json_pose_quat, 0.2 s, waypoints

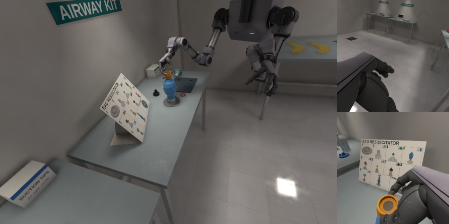R 665 -188 235, 26 58 -77, 88 -48 -6, 23, tips 17 19 124, 22 69 125, 5 45 62, -12 43 56, -28 40 51. L 521 340 244, 64 -19 -74, -28 -96 0, 96, tips 15 12 123, 26 -105 124, 5 -106 125, -16 -106 122, -40 -102 103. Base. Camera 1248 622 654, -45 -66 -60, -77 63 -12
{"right": {"position": [0.665, -0.188, 0.235], "rotation": [0.199, -0.814, -0.470, -0.276], "gripper": 0.023, "thumb": [0.017, 0.019, 0.124], "index": [0.022, 0.069, 0.125], "middle": [0.005, 0.045, 0.062], "ring": [-0.012, 0.043, 0.056], "little": [-0.028, 0.040, 0.051]}, "left": {"position": [0.521, 0.340, 0.244], "rotation": [0.050, 0.924, -0.131, 0.356], "gripper": 0.096, "thumb": [0.015, 0.012, 0.123], "index": [0.026, -0.105, 0.124], "middle": [0.005, -0.106, 0.125], "ring": [-0.016, -0.106, 0.122], "little": [-0.040, -0.102, 0.103]}, "base": [0.000, 0.000, 0.000]}

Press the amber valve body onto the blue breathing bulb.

{"right": {"position": [0.661, -0.186, 0.221], "rotation": [0.202, -0.821, -0.467, -0.259], "gripper": 0.008, "thumb": [0.020, 0.061, 0.108], "index": [0.019, 0.029, 0.105], "middle": [0.005, 0.045, 0.063], "ring": [-0.012, 0.042, 0.056], "little": [-0.027, 0.040, 0.051]}, "left": {"position": [0.518, 0.341, 0.243], "rotation": [0.050, 0.924, -0.131, 0.355]}}
